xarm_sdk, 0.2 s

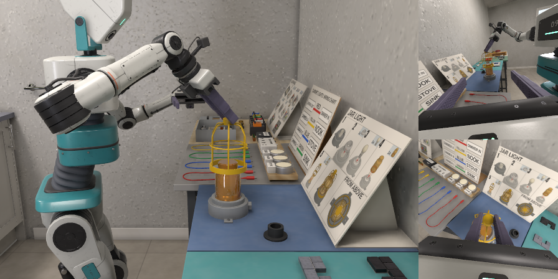R 427 -366 278, 65 15 -74, 22 -98 -1, 30. L 448 130 239, -7 -100 -7, -100 7 1, 128. Camera 103 -1356 475, 25 94 -24, 96 -27 -2
right.set_servo_cartesian([427.0, -366.4, 277.9, -179.3, -42.0, 12.2])
right.set_gripper_position(201)
left.set_servo_cartesian([448.2, 129.8, 239.4, 168.8, -85.9, -82.5])
left.set_gripper_position(850)

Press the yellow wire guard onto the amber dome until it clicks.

right.set_servo_cartesian([431.9, -364.5, 237.1, -179.6, -40.5, 12.4])
right.set_gripper_position(131)
left.set_servo_cartesian([448.3, 129.8, 239.3, 168.6, -85.9, -82.4])
